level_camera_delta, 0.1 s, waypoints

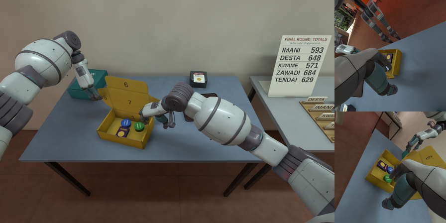R -58 610 490, 6 98 17, -94 0 33, 80, tips 21 8 153, 30 108 155, 5 108 155. L -385 553 660, 8 95 30, -47 -23 85, 64, tips 21 -16 153, 30 -101 155, 6 -100 155. Base. Head -10 47. Camera 749, 0 73 68, 100 0 0

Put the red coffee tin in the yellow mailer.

R570501491499502499499t500500500i500500500m500500500 L499501499501499500499t500500500i500500500m500501500 B500500500 E501502
